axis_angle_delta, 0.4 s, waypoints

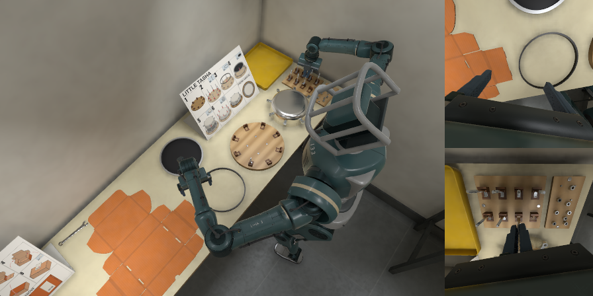R 360 -546 107, 1 0 -100, -100 -9 -1, 6. L 481 308 165, -1 1 -100, -58 -82 0, 110. Base. Camera 68 611 1381, 30 -38 -88, -84 -53 -6

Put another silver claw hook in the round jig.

right position: 0.6 3.6 7.5; rotation: -0.02 0.01 1.00 9.8; gripper: 0.0
left position: 0.0 0.0 0.0
base: 0.0 0.0 0.0
